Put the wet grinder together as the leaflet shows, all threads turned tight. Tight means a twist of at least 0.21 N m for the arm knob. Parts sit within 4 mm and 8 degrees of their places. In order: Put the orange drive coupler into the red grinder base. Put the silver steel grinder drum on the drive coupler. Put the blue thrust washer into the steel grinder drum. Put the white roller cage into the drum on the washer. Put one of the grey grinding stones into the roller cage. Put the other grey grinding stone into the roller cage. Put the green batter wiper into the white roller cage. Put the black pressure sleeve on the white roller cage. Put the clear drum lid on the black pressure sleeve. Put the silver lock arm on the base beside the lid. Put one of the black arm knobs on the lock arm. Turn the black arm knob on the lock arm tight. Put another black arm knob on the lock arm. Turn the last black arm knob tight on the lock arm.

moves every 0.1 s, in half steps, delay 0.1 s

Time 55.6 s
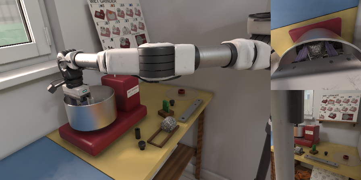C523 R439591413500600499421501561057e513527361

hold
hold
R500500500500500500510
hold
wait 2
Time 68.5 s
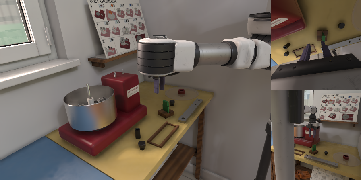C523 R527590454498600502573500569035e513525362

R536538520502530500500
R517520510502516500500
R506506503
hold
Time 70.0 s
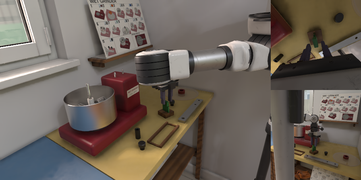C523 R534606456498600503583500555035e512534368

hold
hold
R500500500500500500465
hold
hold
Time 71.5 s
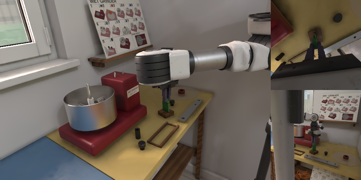C523 R533601456498600503583500555013e512532367

R461418468500492500500
R448414459500492500500
R442414456500492500500
R438416458500492498500
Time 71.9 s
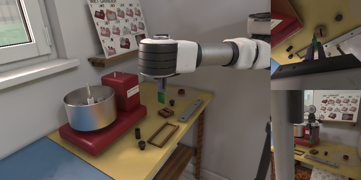C523 R526585450497600503581500559013e515524358

R437414462498492500500
R435414468498492500500
R434412474500492500500e513470485
R431412481500492500500
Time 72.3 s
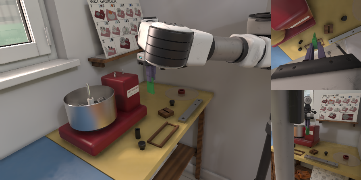C523 R513567441498600503578500563013e519516350

R429414489500492502500
R424420497500492502500
R418434500500492500500
R406464499500494500500
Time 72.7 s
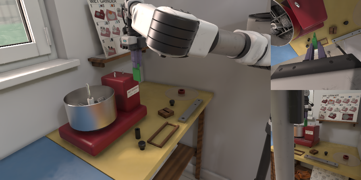C523 R500551438498600503574500567013e521509351

R394494496500492502500
R390520493500492502500
R390536493500492502500
R394548494500492502500
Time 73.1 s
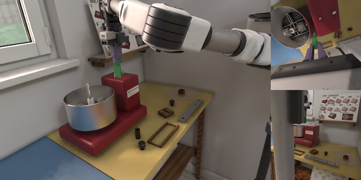C523 R478546437498600503570499571013e518508357

R398554494500492502500
R400558492500492504500
R402562493500492504500
R408564493500492502500
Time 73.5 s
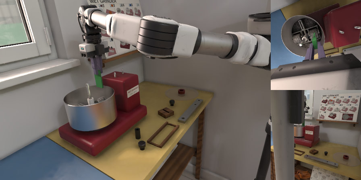C523 R456556436498600503566499575013e514514366

R416560492500492502500
R434548494
R454534496498496502500
R476518500
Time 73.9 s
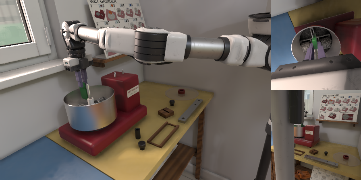C523 R439567434498600503562499579013e511520377

R492508501500500502500
hold
hold
hold
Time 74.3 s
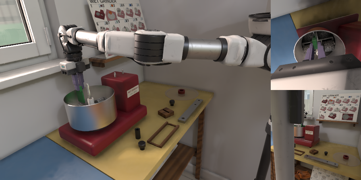C523 R436570434497600502561500579013e511521380

hold
hold
R500512500
R500526500
R500528500500498498500
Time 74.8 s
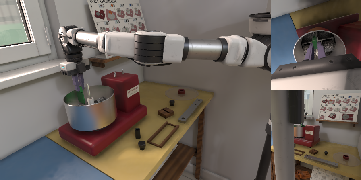C523 R436571434497600502561500579013e511522380

R498522500
R500518502500500500500
R500520500
R500520500
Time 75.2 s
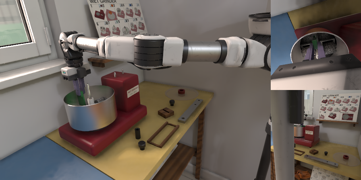C523 R436576434498600503561499579013e510524380

R500520500
R500520500
R500518500
R500510500
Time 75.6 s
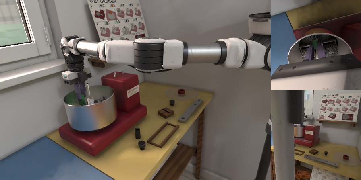C523 R436581434498600502561500579013e510526379

hold
hold
R500500500500500500515
hold
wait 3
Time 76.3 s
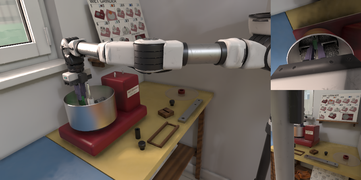C523 R436581434497600503561500579013e510527379

hold
hold
hold
hold
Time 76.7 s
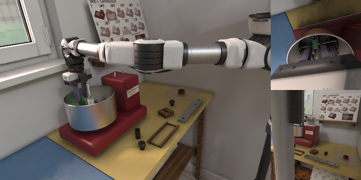C523 R436581434497600503561500579028e510527379

hold
R500478500500500500515
R506454503
R531436513500508500500
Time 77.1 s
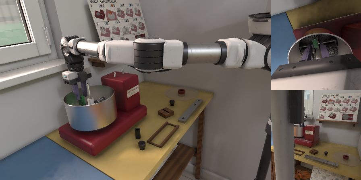C523 R436579434498600502561500579028e510526379

R560436522500518500500
R585446518500524500500
R600460506498526498500
R610472488498526498500e518488421
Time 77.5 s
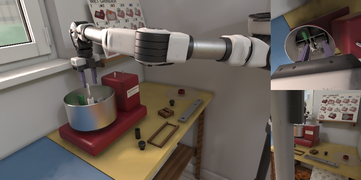C523 R449566437497600502570500571043e512520372

R611480477500526498500e520500418
R610490466500526496500e524502418
R608500462498526496500
R600524459498526498500
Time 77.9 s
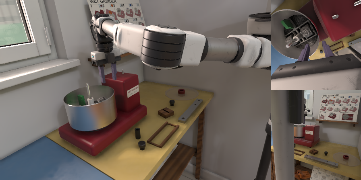C523 R472563432498600502583500556043e516518356

R589550456498528498500
R569578454498528496500
R552594457498526496500
R538602463500526498500
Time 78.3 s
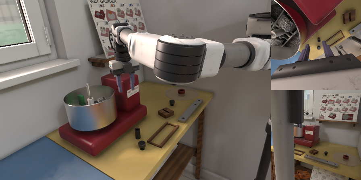C523 R489574424499600501592500539043e522522341

R527606466500526500500
R519604470498526500500
R513598473498524498500
R508578479498520498500e511546487
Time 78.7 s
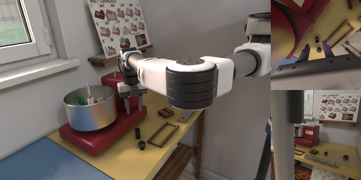C523 R494596417500600500598500521043e527533333

R504554484500512500500e509530491
R501528492500506502500e504514496
hold
hold
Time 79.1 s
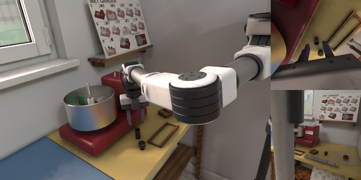C523 R495606414500600500599500513043e529540331

hold
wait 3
R503516494
R503532488
R503544490
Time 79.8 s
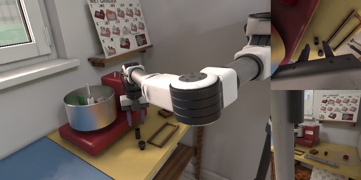C523 R495608414500600500599500514043e529540331

R501546494
R500538498
R500526500
R500512500
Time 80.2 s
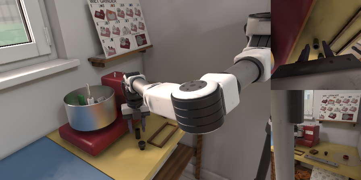C523 R495616413500600500599500514043e530544330

hold
hold
R500500500500500500460
R500500500500500500460
R500500500500500500460
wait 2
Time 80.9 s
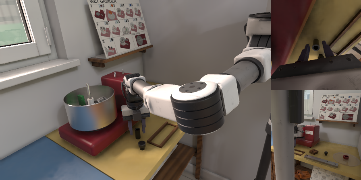C523 R495617413500600500599500514039e530545330

R500500500500500500468
hold
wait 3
R498476502
R496448504
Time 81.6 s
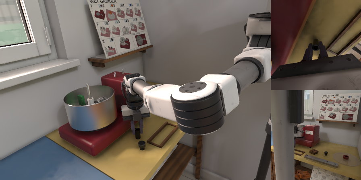C523 R495617413500600500599500514022e530545330

R489420507500496500500
R483404510500492498500
R477392512500490498500e487452515
R477390514500490500500
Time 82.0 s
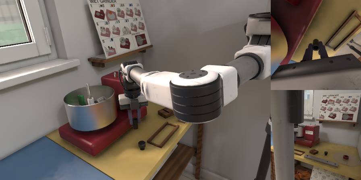C523 R493602414500600500599500516022e529537331

R474390516500490500500
R470390515500490500500
R464394517500490500500
R454398518500490500500
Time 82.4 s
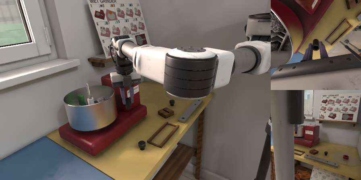C523 R488579417500600500597500524022e526526335

R440406518500490500500
R428416517500490500500
R414434518500492502500
R404448519500490502500
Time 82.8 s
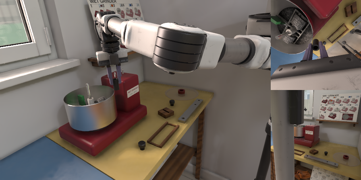C523 R476559420501600500595499530022e522516344

R398462516498490502500
R402472515498492502500
R421484510500494502500
R445492505500496502500
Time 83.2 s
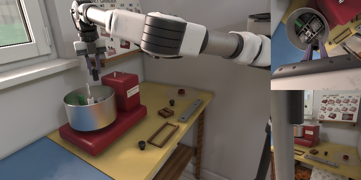C523 R456550424501600500593499536022e516511360

R470498501
hold
hold
hold
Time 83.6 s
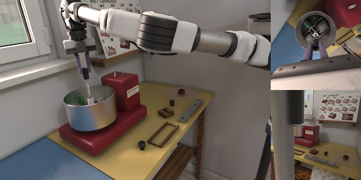C523 R448549425500600500592500538022e515511367

hold
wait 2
R500516498
R500530498
R498532498
